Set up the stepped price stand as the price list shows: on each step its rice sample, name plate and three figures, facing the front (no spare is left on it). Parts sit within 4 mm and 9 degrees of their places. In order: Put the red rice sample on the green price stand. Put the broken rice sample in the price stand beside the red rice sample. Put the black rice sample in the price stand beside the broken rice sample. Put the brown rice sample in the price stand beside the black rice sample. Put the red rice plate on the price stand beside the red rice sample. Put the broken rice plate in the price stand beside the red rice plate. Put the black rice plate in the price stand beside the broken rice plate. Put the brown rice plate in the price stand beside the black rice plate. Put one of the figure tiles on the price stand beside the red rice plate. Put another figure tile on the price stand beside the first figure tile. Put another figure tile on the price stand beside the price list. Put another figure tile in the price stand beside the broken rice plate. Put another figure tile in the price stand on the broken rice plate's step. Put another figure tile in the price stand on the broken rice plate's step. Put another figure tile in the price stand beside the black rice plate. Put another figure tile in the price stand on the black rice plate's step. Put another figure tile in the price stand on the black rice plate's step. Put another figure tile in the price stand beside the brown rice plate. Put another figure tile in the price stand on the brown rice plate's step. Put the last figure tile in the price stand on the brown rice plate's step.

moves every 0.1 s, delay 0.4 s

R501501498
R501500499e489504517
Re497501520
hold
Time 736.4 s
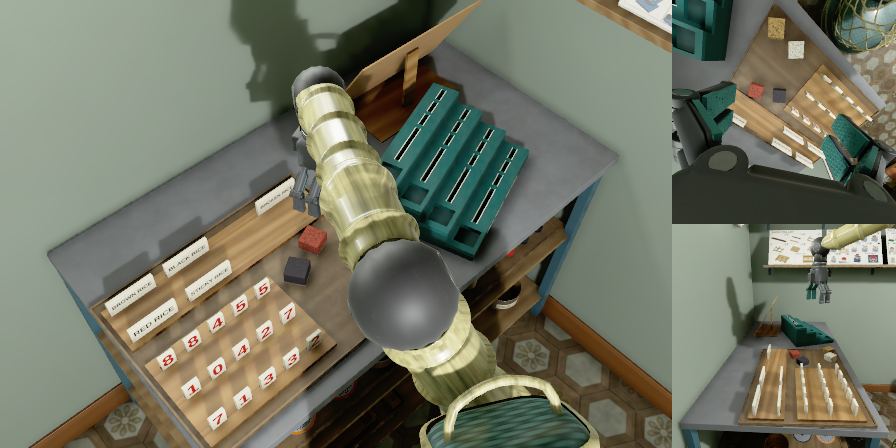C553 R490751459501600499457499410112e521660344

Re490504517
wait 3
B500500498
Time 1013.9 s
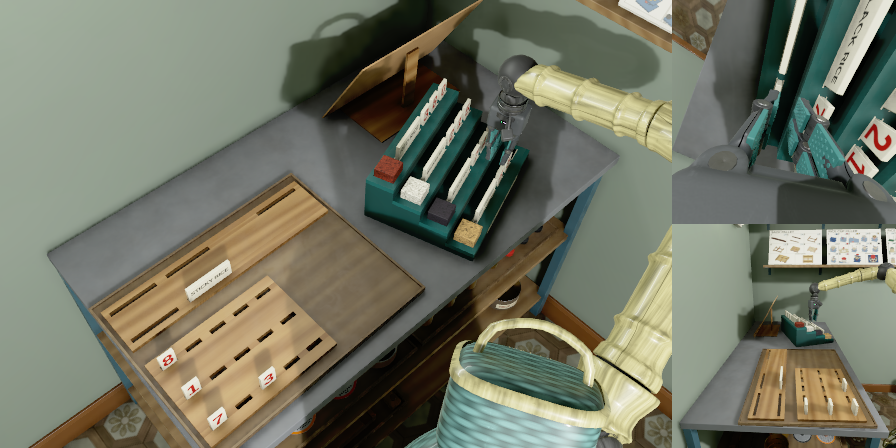C553 R590804532501600501414501551022e662716432

R462488459499502501500e469482508
R462489459499502501500e467483509
R466490463499503501500e468485510
R471492468e468487511
R473495471500502500500e468489512
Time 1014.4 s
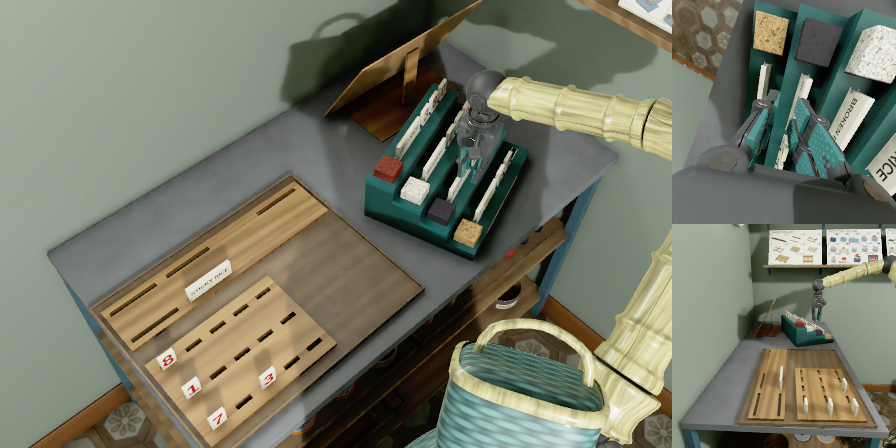C553 R569797510502600501417501555022e658705426

R473498470500502500500
R469501466499502501500
R464502462499502501500e460488513
R462505459500503500500e457489514
R462507459500503501500e454489514
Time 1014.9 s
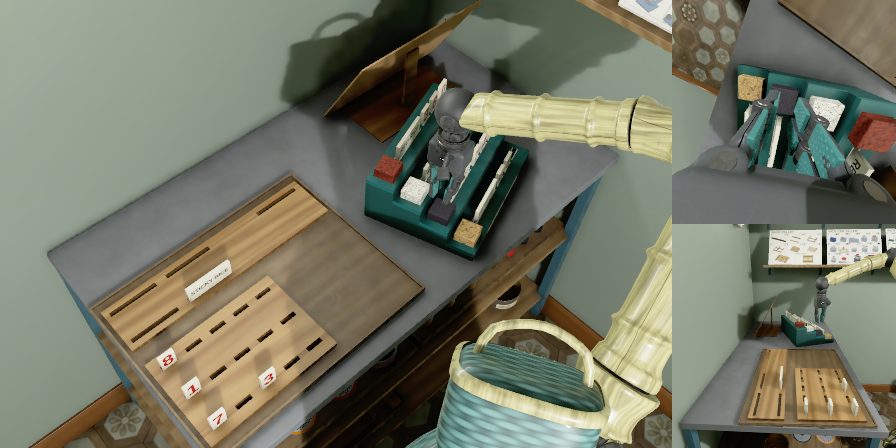C553 R554793495502600501419501558022e652698424

R463508459499503501500e452489514
R462508459499502501500e450490514
R461509459500502501500e448491514
R461509459500503501500e447493513
R461509459499503501500e445494512
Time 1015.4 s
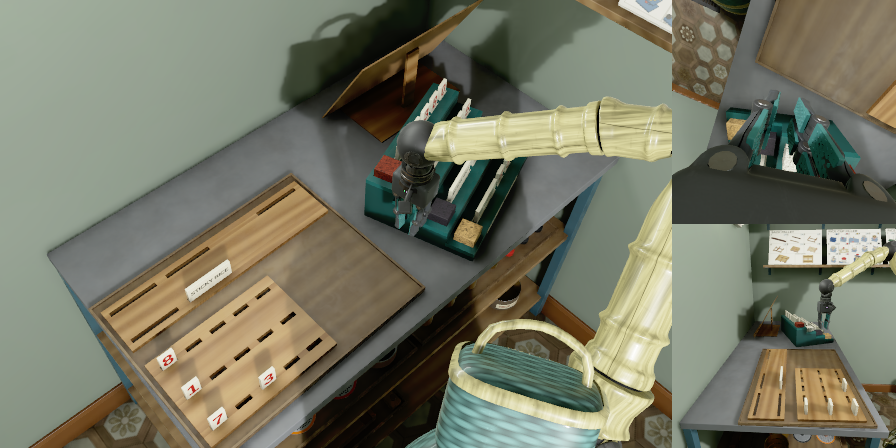C553 R532796472502600501422501563022e635687422

R462509459499502501500e444496511
R462509460500502501500e444497509
R462508460500503501500e444499508
R463508460499503501500e445501508
R464508462499502501500e446503507
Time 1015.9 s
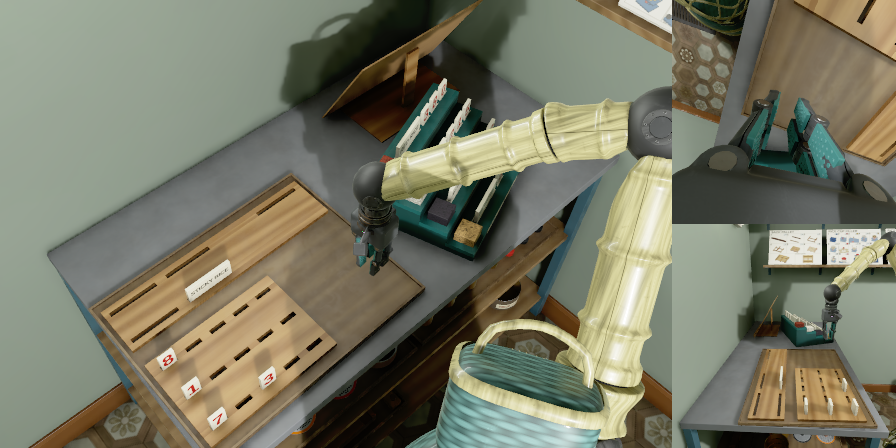C553 R511801451502600500425501566022e613678421

R466508465500502501500e448504506
R467508466500502501500e451506506
R469507469500502502500e455508506
R472506471e458509506
R474505473499502501500e461510506
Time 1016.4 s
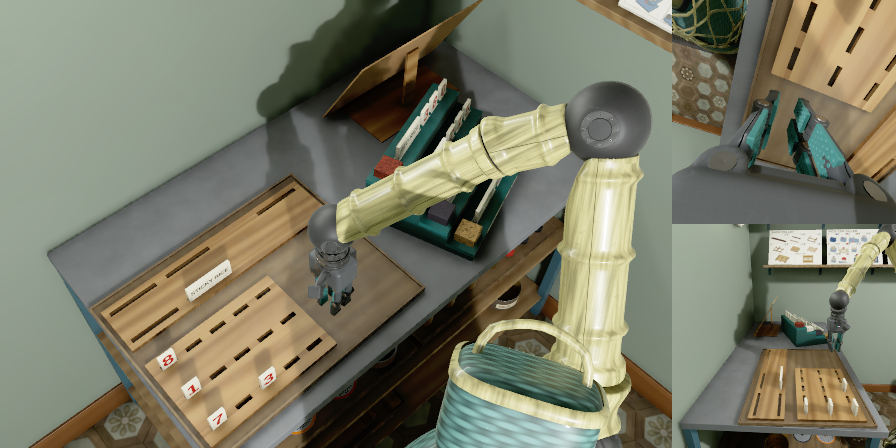C553 R492806431502600501428501569022e589672416

R476505475e463511507
R478505477500501501500e466512507
R480504478500501501500e468512508
R483504481500502501500e471513508
R484504483
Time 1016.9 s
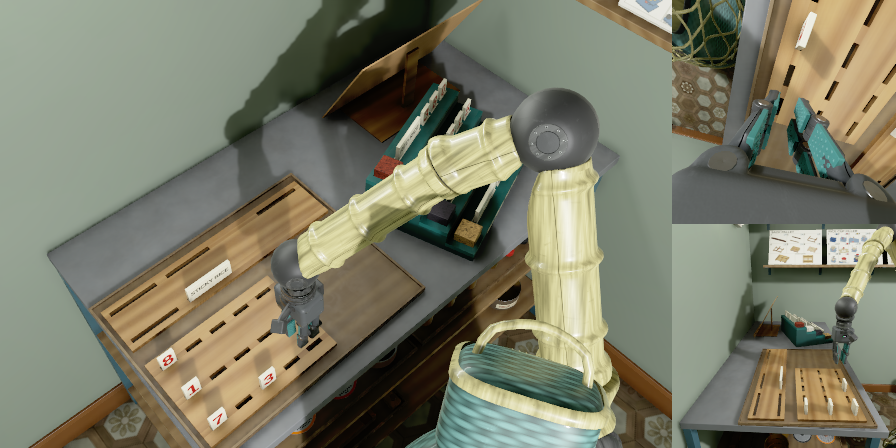C553 R477809416501600500430501572022e571671410

R487503485
R489502487
R491503489
R493504491
R496505494500501500500
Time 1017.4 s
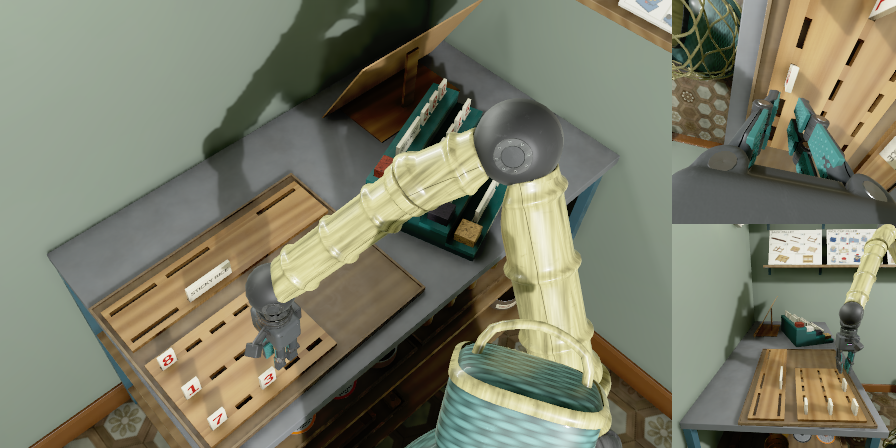C553 R468811406500600501432500573022e560670405

R498504497
hold
R500501499
hold
hold
